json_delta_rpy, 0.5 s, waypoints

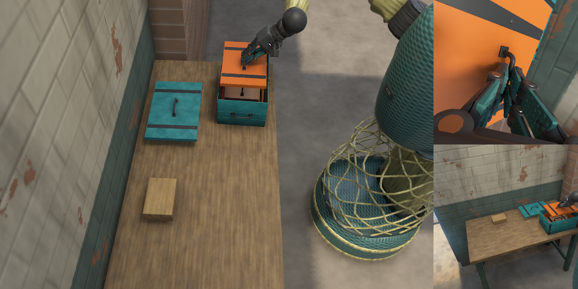R 664 -254 232, 66 -14 -74, 72 -15 68, 6. Camera 902 853 1191, -6 -59 -81, -99 11 0

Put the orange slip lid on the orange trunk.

{"arm": {"position": {"x": -0.8, "y": 1.1, "z": -45.4}, "rotation": {"roll": 0.0, "pitch": -0.1, "yaw": 0.0}, "grip": 0.00}}
